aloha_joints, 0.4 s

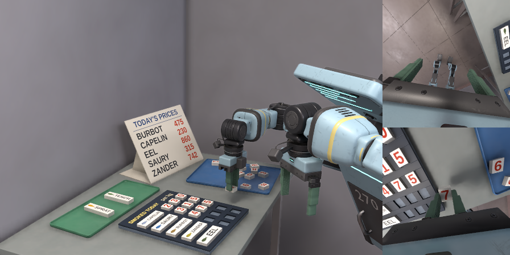R joints -41 91 72 123 92 -93 -88, 373 -434 75, 0 0 -100, -84 -54 0, 27. L joints 145 23 -89 101 -63 96 -100, 428 62 249, 0 0 -100, 0 -100 0, 110. Torso joints 393. Base. Camera 1025 956 741, -32 -90 -28, -94 33 0
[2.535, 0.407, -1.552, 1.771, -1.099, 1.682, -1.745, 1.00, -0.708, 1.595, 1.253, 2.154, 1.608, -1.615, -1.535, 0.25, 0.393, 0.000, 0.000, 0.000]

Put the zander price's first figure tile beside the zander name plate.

[2.535, 0.407, -1.552, 1.772, -1.098, 1.681, -1.745, 1.00, -0.823, 1.955, 1.295, 1.966, 1.643, -1.499, -1.491, 0.19, 0.392, 0.000, 0.000, 0.000]
